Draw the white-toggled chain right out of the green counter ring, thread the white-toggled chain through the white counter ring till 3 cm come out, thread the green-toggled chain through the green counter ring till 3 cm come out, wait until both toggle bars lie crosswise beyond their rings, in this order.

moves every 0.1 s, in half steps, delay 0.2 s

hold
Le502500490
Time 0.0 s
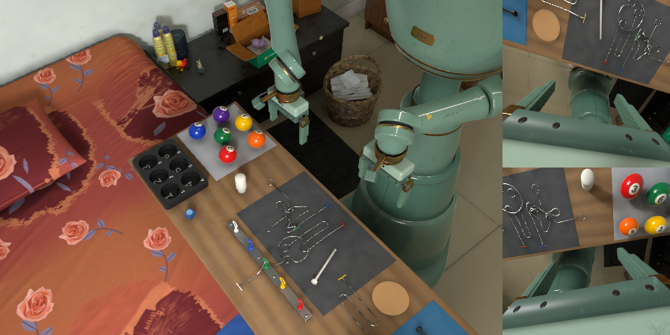C551 R508752482499600501437499578110e508657541 L562746425500600500437500578110e630682445

Le506500474
L500498500e510500465
Le506500476
hold
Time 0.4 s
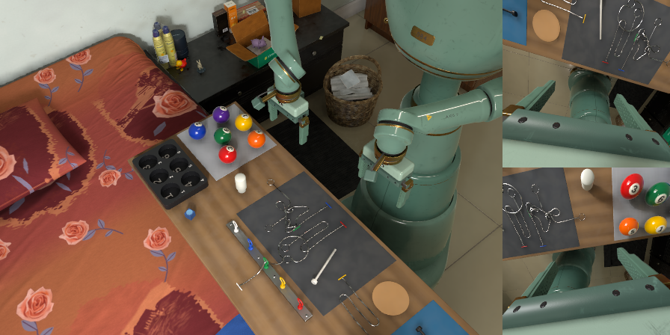C551 R508752482499600501437499577110e508657541 L562746425500600500437500578110e632682440

hold
B500499502
B499494512
B498486528
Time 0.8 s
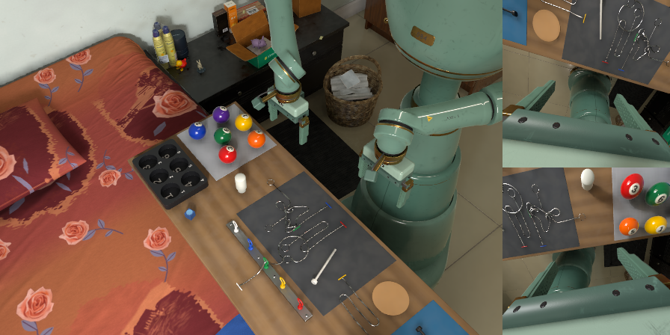C551 R508752481499600501437499577110e508657541 L562746425500600500437500578110e632682439

B497478543
B496472555
B496468563
B496467566
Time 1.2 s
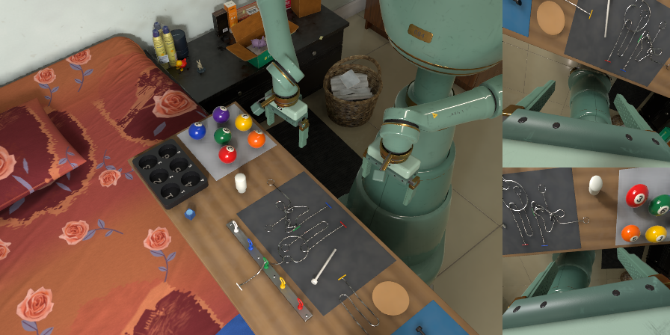C551 R506752477499600501428499569110e498657536 L566746427500600500428500569110e634682450

B496468563
B496472554
B497479540
B498487524
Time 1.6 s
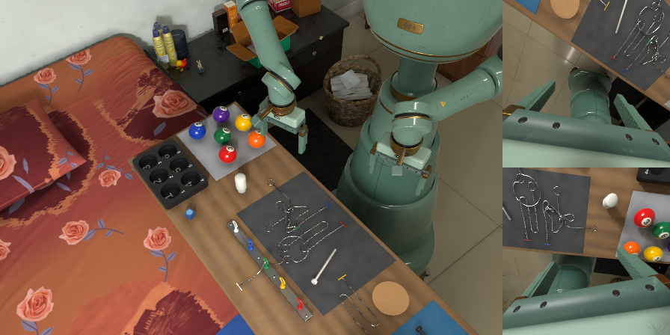C551 R503752469499600501416499555110e485657526 L572746431500600500416500555110e634682467

hold
hold
hold
hold
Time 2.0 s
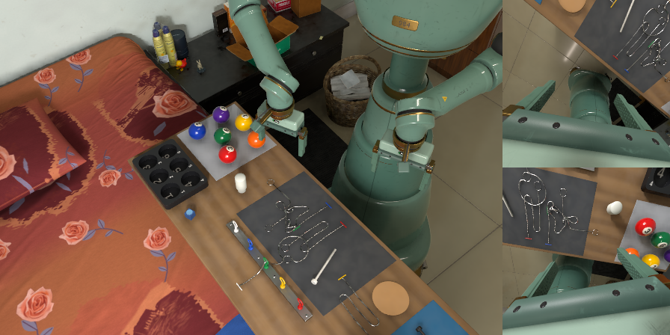C551 R503752467499600501414499551110e482657524 L573746433500600500414500551110e634682471

hold
R500502500 L500502500
R502514499e510530515 L502514499e500516500
R503530500e518560524 L503530500e500534500
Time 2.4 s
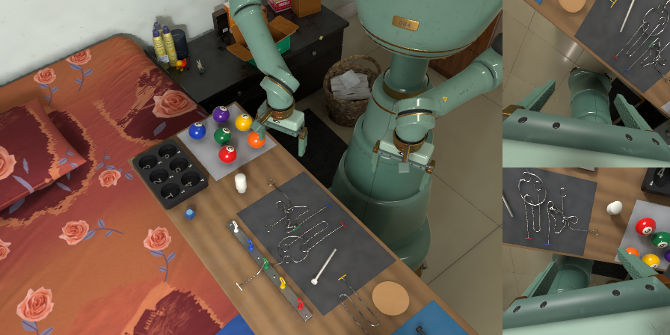C551 R503752468499600501414499551110e483657524 L573746433500600500414500551110e634682470

R500540503e518568524 L501540502e501542502
R500538500e517564520 L498538501e500540500
R500528500e518552519 L498528501e500530500
Re516532515 L500510500e500514500
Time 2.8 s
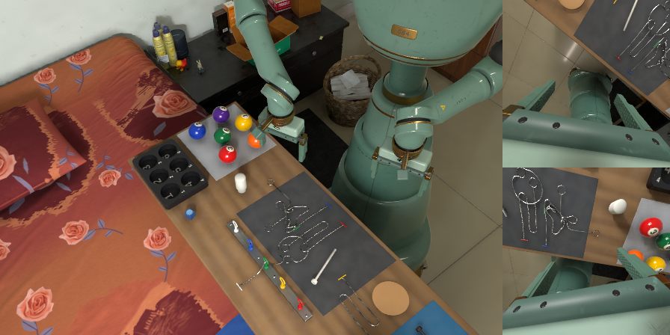C551 R503760468499600501414499551110e487670528 L573754433500600500414500551110e634690470

hold
hold
hold
hold
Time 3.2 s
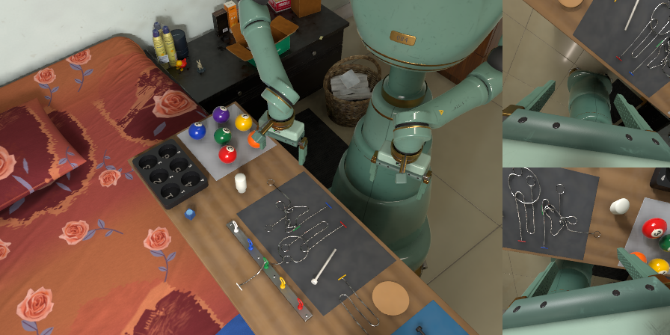C551 R503761467499600501414499551110e489674530 L573756433500600500414500551110e634692470

R495480491500492500460
R489456481500484500460
R483430470500476500460
R480414461500470500464
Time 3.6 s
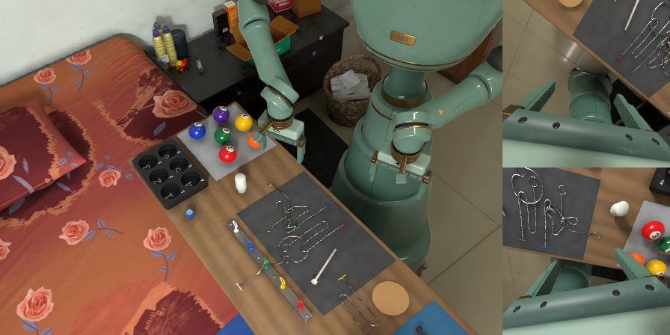C551 R502757465499600500411499546071e487673530 L573756433500600500414500551110e634692470

R477406457500466500500
R477404457502466499500
R477404457502466499500
R477404457500466500500
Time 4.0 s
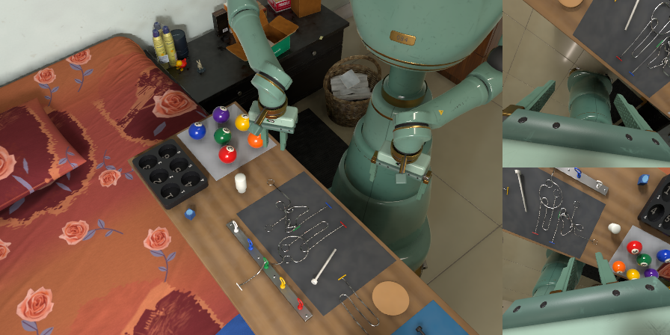C551 R497737457499600500403499523035e480665525 L573756433500600500414500551110e634692470

R477404457500466500500
R477404457500466500500
R478406456500466500500
R477406457502468499500
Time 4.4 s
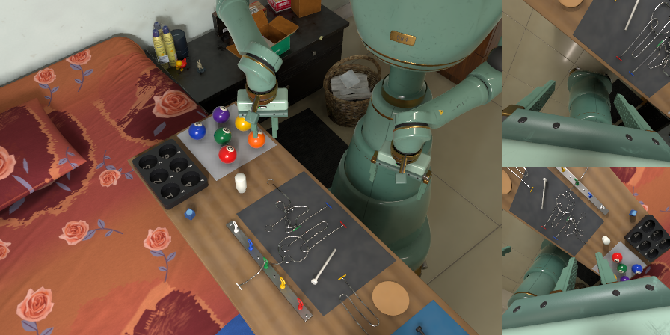C551 R491716447499600500400499497035e476655517 L573756433500600500414500551110e634692470

R477404457502468499500
R478406456500466500500
R478406456498466501500
R478406456500468500500
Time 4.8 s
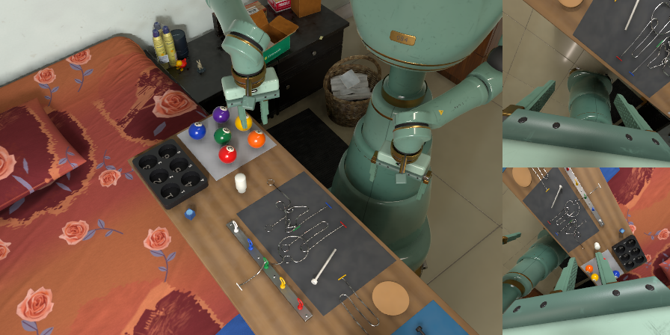C551 R486695437500600500404500472035e474645508 L573756433500600500414500551110e634692470

R477406457500468500500
R479410457498468501500
R483426465498474501500
R488446476500482500500
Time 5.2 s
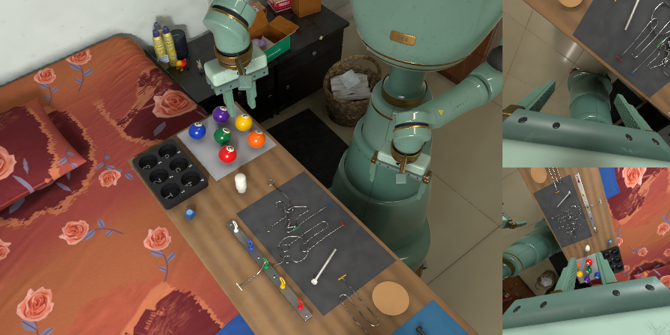C551 R481674427500600500414500449035e476633498 L573756433500600500414500551110e634692470

R494472490500490500500
hold
R500500500
hold
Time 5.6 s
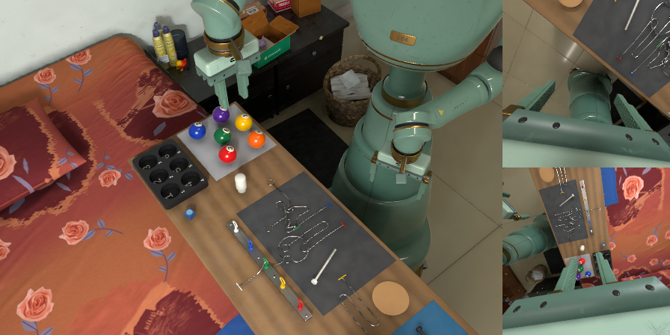C551 R479667424500600500419500441035e477628495 L573756433500600500414500551110e634692470

hold
L495496497498500501500
L478484490497500505500
L456470479495502512500e491494477
Re502506499 L434452469491502518500e488492461
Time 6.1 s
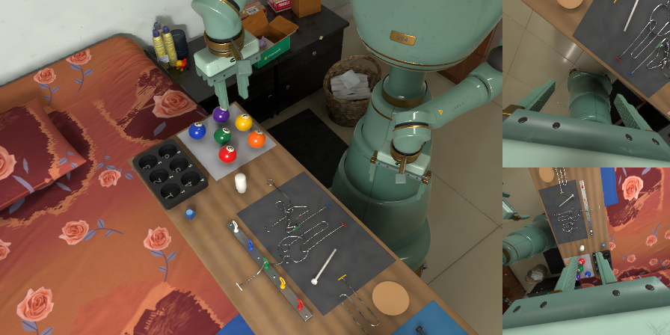C551 R479667424500600500419500441035e477628494 L571754432499600499414499551110e633692470

L416434463488504523500e481488450
L400416462485506529500e478482443
L388398464485508531500e474474433
L383384473486510536500e471466425
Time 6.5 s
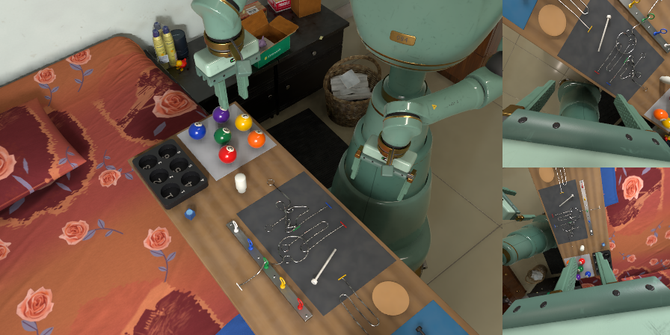C551 R479667424500600500419500442035e478629494 L553741424482598491417490554110e629689460

L382372485487512537500e470458418
L387364496487516537500e469448414
L397360511489520536500e470438412
L411364525490520532500e472426411
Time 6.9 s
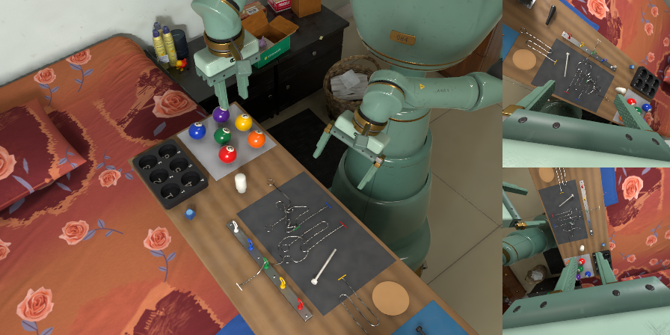C551 R479667424500600500419500442035e478629494 L525710421452586484429473565110e621680442

R501498502 L427374538494522526500e474416414
L447386545494522521500e478404419
L465402548497522515500e483396425
L484420543499520508500e488392434
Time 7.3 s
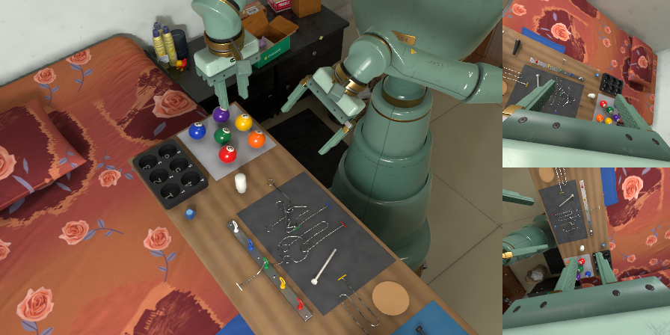C551 R479667424500600500419500442035e478629494 L511687427437576487444467575110e615662424

L500438537500516503500e493390443
L510454528502510499500e498386452
L521466516503506495500e505388462
L531472505504502492500e508390472
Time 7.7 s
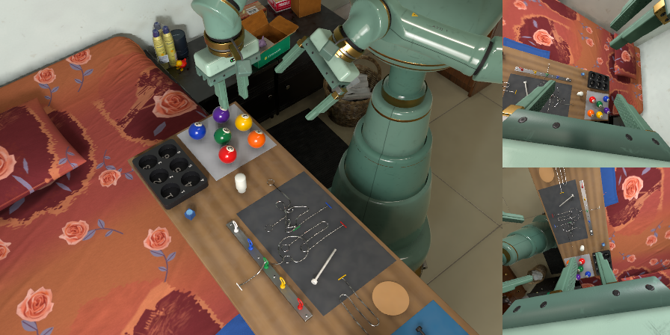C551 R479667424500600500419500442035e478629494 L511672435434575494453465581110e613638411

L536478496504498489500e514400480
L538484489504494489500e514406488
L535486483505492490500e515412493
L534486482504490492500e514428498
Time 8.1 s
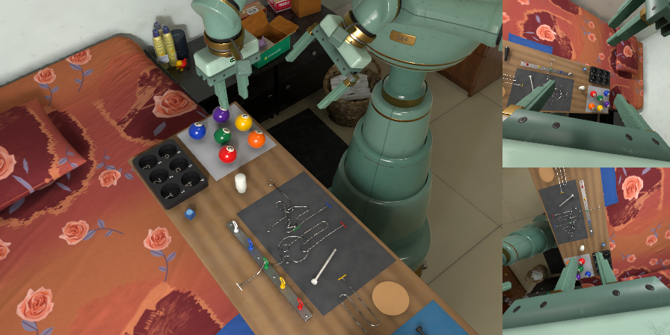C551 R479667424500600500419500442035e478629494 L518668433439579493449467579110e616616406

L531488481502490493500e513438502
L525490484502492493500e511448504
L521492488503494495500e513464502
L513494491503494497500e505476503
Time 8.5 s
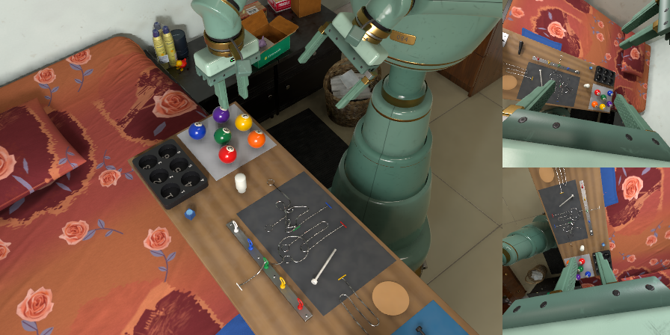C551 R479667424500600500419500442035e478629494 L524666430443582491442468575110e619602406

L507498496
hold
hold
hold
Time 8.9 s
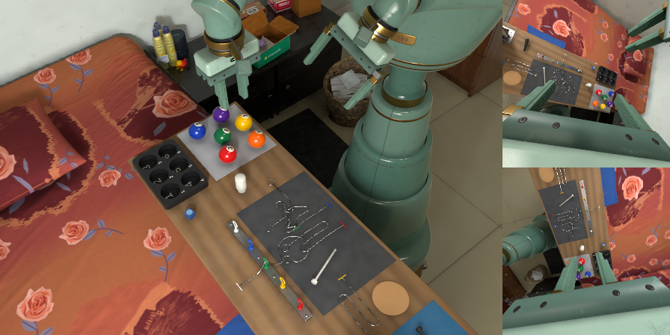C551 R479667424500600500419500442035e478629494 L526665428444583491440468573110e621599407

R500502500 L500502500
R500508500e498506501 L500508500e499512498
R500514500e496510501 L501516502e500524497
R500520500e494514502 L501520502e500532497
R501526502e494520502 L500526500e500536497
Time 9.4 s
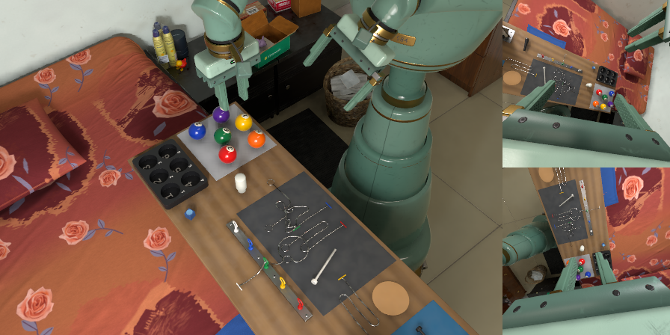C551 R479669424500600500419500441035e477630494 L526667428444583491440468573110e621602406

R501532502e494528502 L500534500e499542496
R500538500e496534501 L500538500e499546496
R500546500e496538501 L501544502e498550494
R501548502e494538502 L501548502e498552494
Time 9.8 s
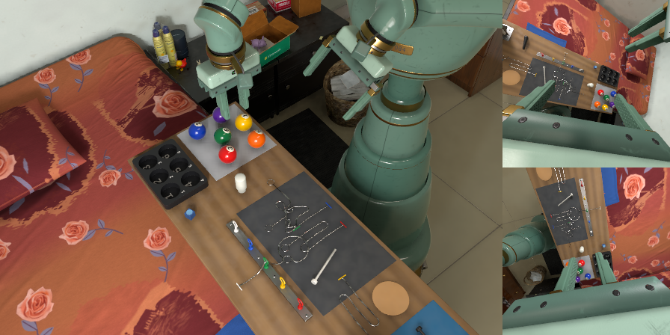C551 R479677424500600500419500442035e476636495 L526674428444583491440468573110e621611405

R501542502e493536501 L500542500e498546494
R500542500e494538500 L500542500e498548494
R500536500e494536500 L501538502e498544494
R501538502e494538500 L501540502e498544494
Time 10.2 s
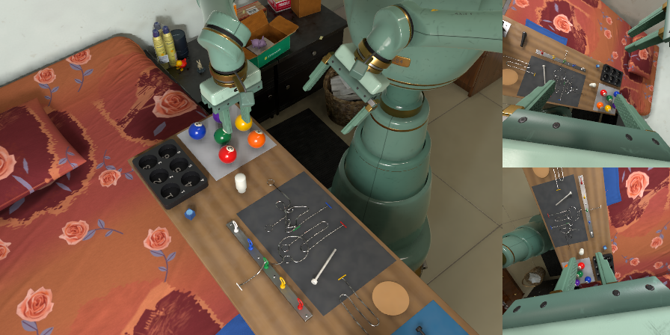C551 R479687424500600500419500442035e475644495 L526684428444583491440468573110e620622404

R501538502e494536500 L500538500e498542494
R500536500e494534500 L500534500e498540494
R500532500e493532498 L501532502e498538494
R501538502e493536498 L501538502e498542494
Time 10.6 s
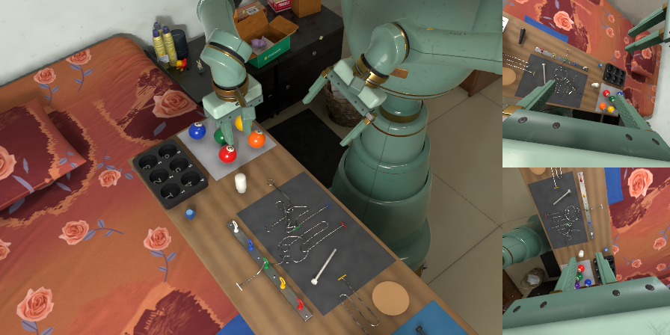C551 R479696424500600500419500441035e474652495 L526694428444583491440468573110e620631403

R501536502e493536498 L500536500e496540495
R500534500e493534498 L500534500e496540493
R498534501e493534498 L501536502e496540493
R500538503e493534498 L501538502e496542493
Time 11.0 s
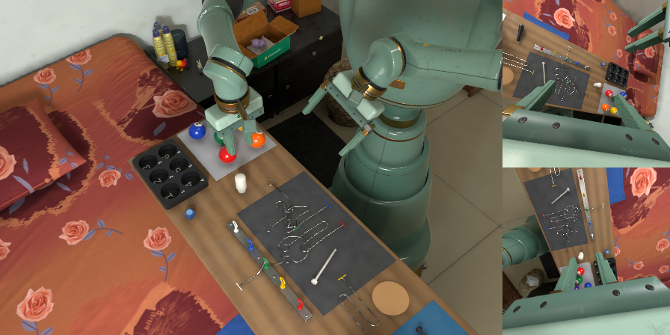C551 R479703424500600500419500441035e472660495 L526701428444583491440468573110e619640402

R501534502e493532498 L500534500e496538493
R500534500e492534496 L500534500e496538493
R500538500e492536496 L500536500e495542491
R501540502e492536496 L500538500e495544491
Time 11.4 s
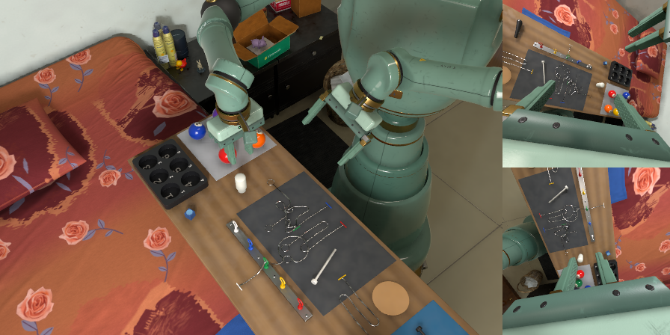C551 R479711424500600500419500441035e470668495 L526709428444583491440468573110e619649400

R501534502e492534496 L500534500e496538493
R501534502e492534496 L501536502e495538491
R500536500e492534496 L501538502e495540491
R500536500502500499500e492534496 L501536502e495540491
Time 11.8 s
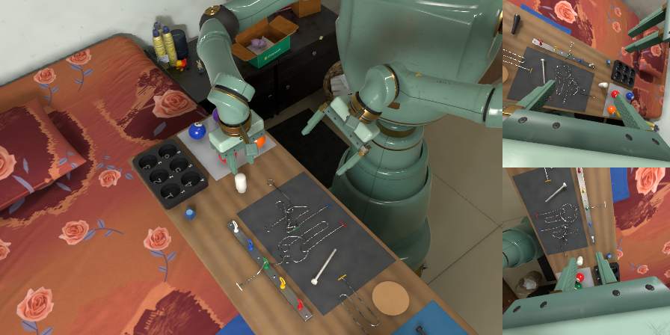C551 R479721424500600500419500442035e468676494 L526718428444583491440468573110e618658398

R500536500e490534495 L500534500e495540491
R501540502e489538496 L500540500e494544490
R501540502e487540498 L501542502e494546490
R500540500e487540498 L501542502e492546488
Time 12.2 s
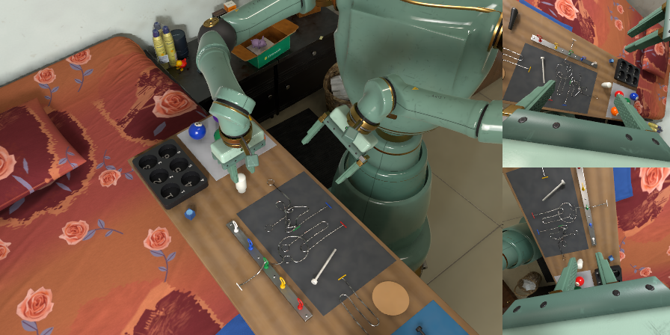C551 R479729424501600501419501442035e466684494 L525726428444583491440468573110e617667396

R501542502e487542498 L500542500e492548488
R501544502e487540498 L500542500e492548488
R500542500e487538498 L500542500502500499500e492546488
R500540500e489540496 L501542502e492546488
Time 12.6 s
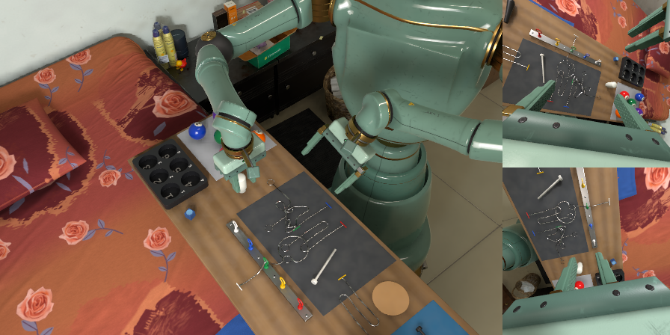C551 R479738424501600501419501442035e463693493 L525735428444583491440468573110e615677394

R500536500e489536496 L501536502e492542488
R500536503e487534498 L501534502e492542488
R500536503e487534498 L500536500e490542488
R501538502e488536495 L500540500e490544488
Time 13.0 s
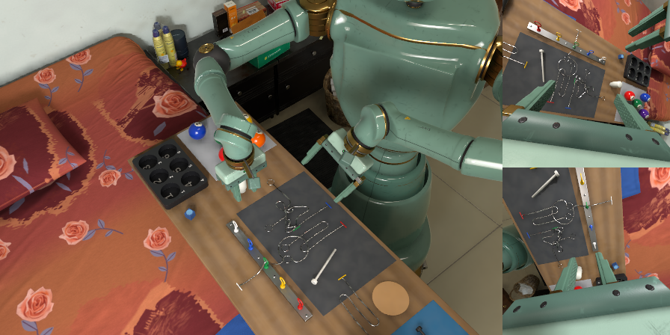C551 R479747424501600500419501442035e461701493 L526744428445583491440467573110e614687391

R502538499e488536495 L501540502e490544488
R501538502e488536495 L501536502e490544488
R500536503e486536496 L500536500e488542486
R501538502e486536496 L501540502e488544486
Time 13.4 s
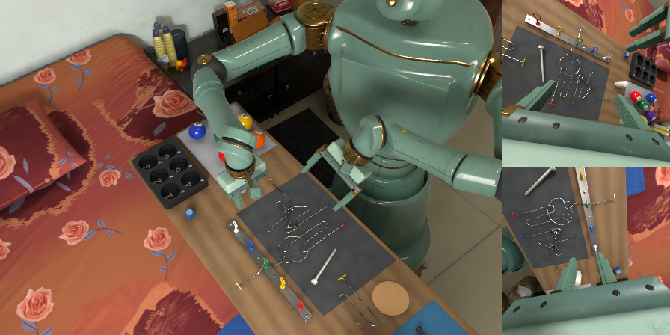C551 R479755424501600500419501442035e458709492 L526753428445583491440468573110e612697388

R501540502e486536493 L501540502e487546485
R500534500e485534494 L500534500498500501500e486542486
R501528502e485530494 L501528502e486536486
R501522502e489520496 L501522502e488528489
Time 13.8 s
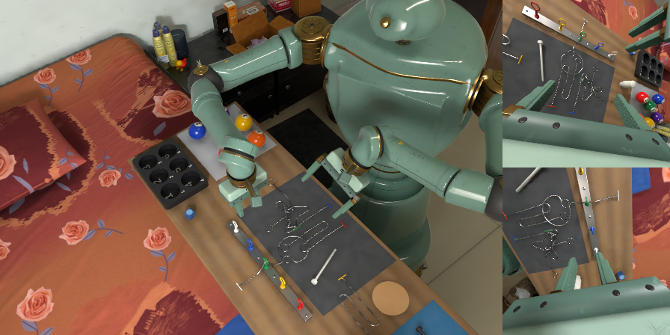C551 R479765424501600500419501442035e454717491 L526762428445583491440468573110e609706385

R501514502498500501500e493512498 L500514503e493520495
R501506502e497504500 L501508504e495514497
hold
hold
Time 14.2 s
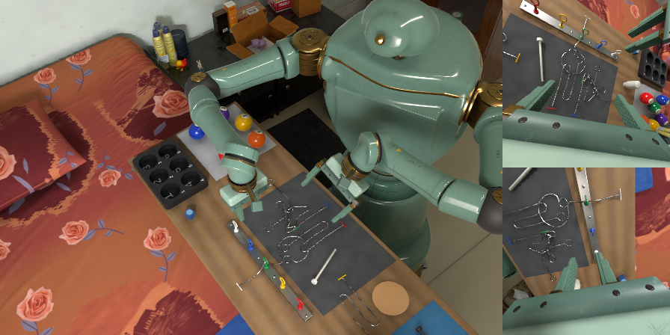C551 R479767424500600499419500442035e452719491 L526764428444583491440468573110e607711383

R501500502
hold
hold
R494500481 L488504489499500498460
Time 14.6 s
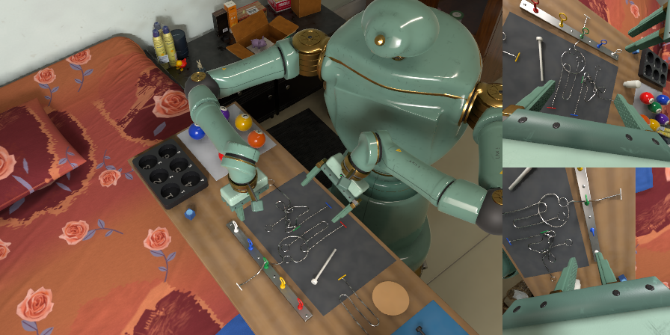C551 R479767424500600500419500442035e452719491 L526765428444583491440468573110e607711383

R489502459 L472508476497500500460
R484506438 L457518465498500501460
R479510423 L448526457500500500464
R477518417 L446532454
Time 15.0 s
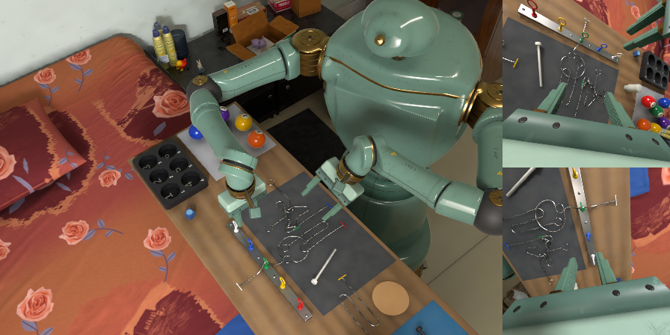C551 R477768416501600500419500442035e455720484 L520767424445583490440469573070e606713383

R478528419 L448538457
R481544425 L449546462
R483556436 L452548465
R489560457 L460544468
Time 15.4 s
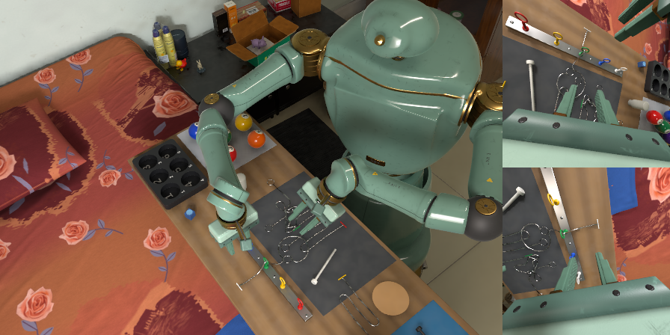C551 R472774398501600501419501442035e465724470 L508776415445583490440469573035e601721385

R495556475 L469538476
R495544488 L479530484
R498532494 L485522492
R502516499 L493510495
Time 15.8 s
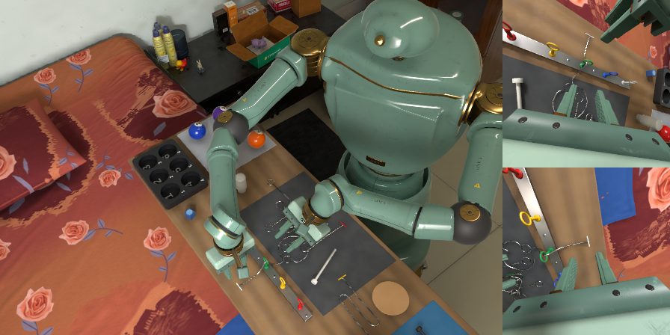C551 R470787392501600501419501442035e472730464 L500785409445583490440469573035e597728387

R501506502
L500498500
R500498500501500502500
hold
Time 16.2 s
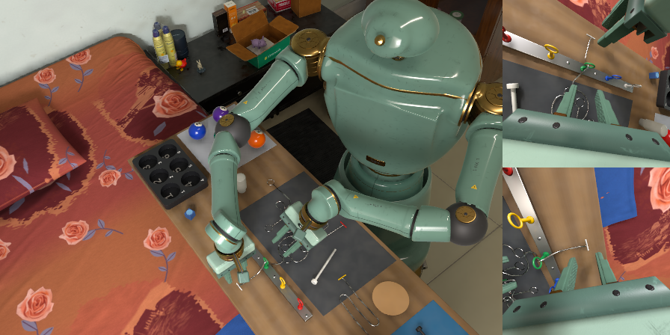C551 R470789392500600500419500441035e472731464 L500786408445583490440469574035e597729388

R501498502
hold
hold
hold
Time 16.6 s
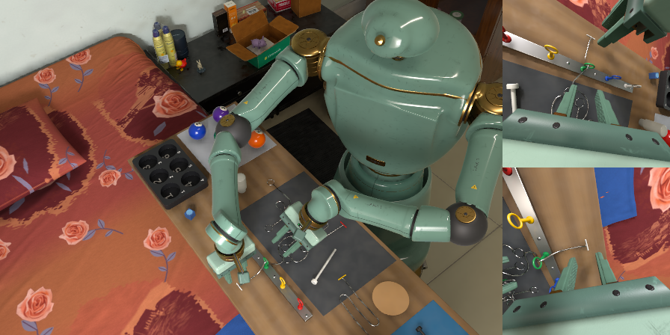C551 R470788392500600501419500441035e473731463 L500786408445583490440469573035e597729388

hold
hold
R501498502 L501498502
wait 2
R499516498500500500485
R496532495
R496532495
R499526498
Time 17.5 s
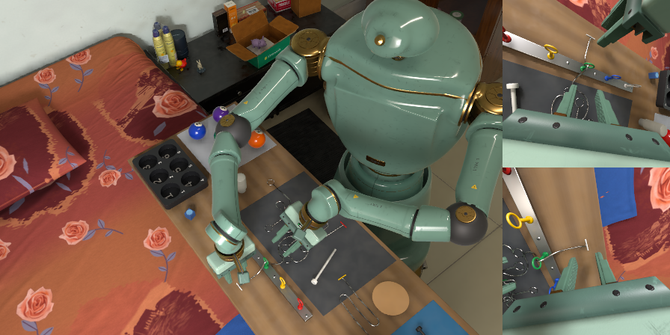C551 R470791391500600501419500441020e474733463 L500786408445583490440469574035e597729388

R500520500
R500512500
R500506500
hold
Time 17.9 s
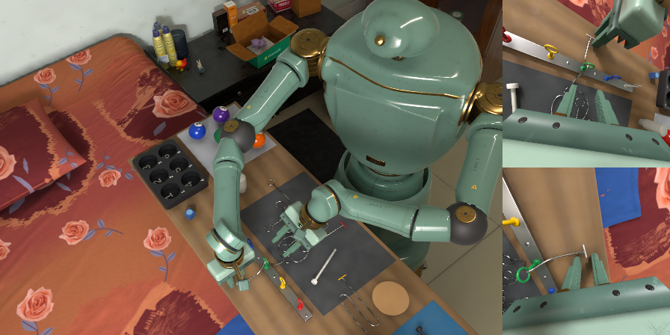C551 R469797391500600501419501441020e476735462 L500786408445583490440469573035e597729388

hold
hold
hold
R501502502499500498492
hold
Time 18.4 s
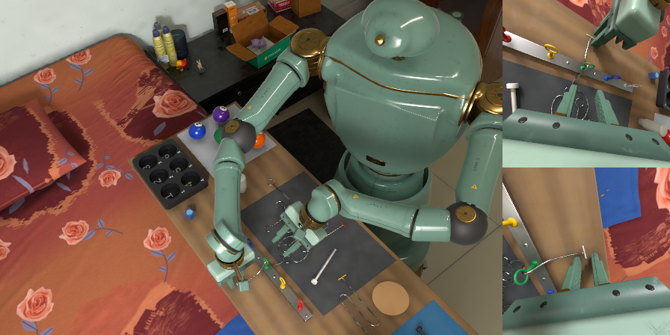C551 R469797391499600501419500441020e476735462 L500786408445583490440469573035e597729388

hold
hold
R501502502500500500488
hold
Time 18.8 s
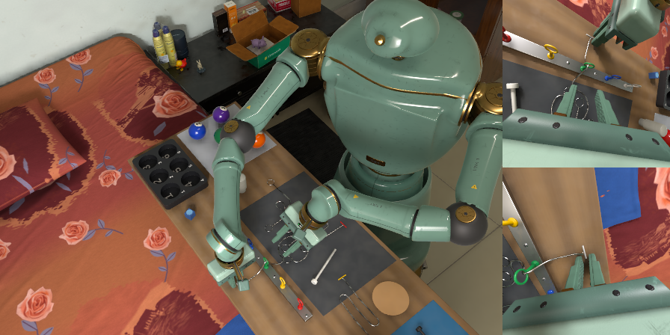C551 R469797391500600500419500441012e475735462 L500786408445583490440469573035e597729388

R501502502
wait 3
R501498502500498500500
R501488502502494499500
R501480502500486497500
